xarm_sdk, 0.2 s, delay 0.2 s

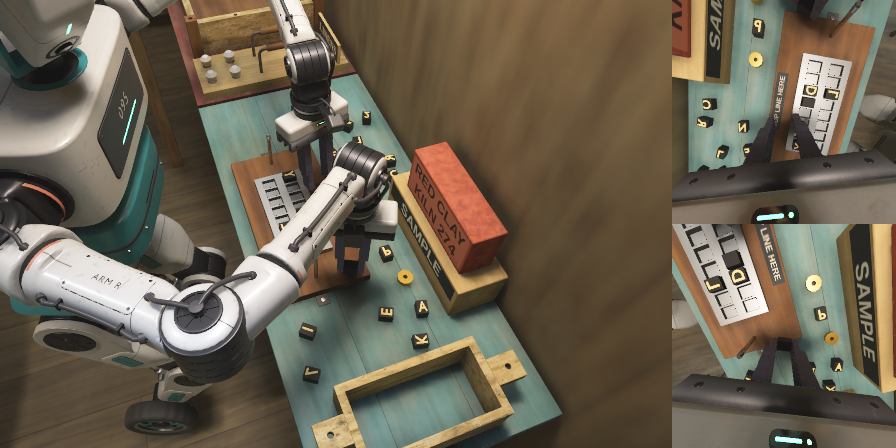R 503 -142 68, 1 0 -100, 99 -12 1, 25. L 447 48 86, 6 -8 -100, -81 -59 0, 33. Base. Camera 437 -598 845, 4 57 -82, 100 -4 3
right.set_servo_cartesian([503.3, -142.1, 68.5, 179.7, 0.2, 82.8])
right.set_gripper_position(168)
left.set_servo_cartesian([446.8, 48.3, 85.5, 180.0, -5.5, -53.9])
left.set_gripper_position(221)
base.move(0.0, 0.0, 0.0)

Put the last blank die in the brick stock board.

right.set_servo_cartesian([444.5, -37.2, 91.5, 179.7, 0.1, 99.3])
right.set_gripper_position(2)
left.set_servo_cartesian([503.5, 145.8, 86.0, 180.0, -1.9, -13.9])
base.move(-0.1, -0.1, 0.0)
